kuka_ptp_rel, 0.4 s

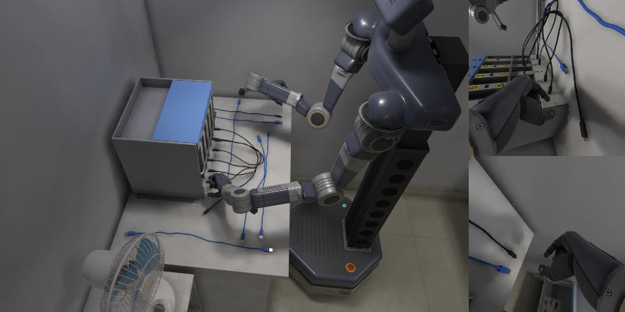R joints -34 28 55 81 -73 -114 52, 332 -333 114, -57 8 -82, -16 -99 2, 9, tips 15 30 124, 15 64 125, 7 44 74, -10 40 66, -21 39 60. L joints 9 20 6 67 56 -68 -138, 589 168 68, 72 -9 -68, 7 100 -5, 9, tips 15 -30 125, 15 -64 125, 7 -43 74, -10 -40 66, -22 -39 60. Torso joints 631. Base. Camera 391 948 1234, 8 -63 -77, -99 -11 -2

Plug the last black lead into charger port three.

R: PTP_REL {A1 2.52, A2 5.15, A3 5.70, A4 -13.85, A5 -7.16, A6 5.41, A7 1.04}
R: GRIP(8.4)
L: PTP_REL {A1 -0.01, A2 0.05, A3 0.00, A4 0.09, A5 -0.07, A6 -0.07, A7 0.15}
L: GRIP(8.4)
SET_torso({t1 -0.9})
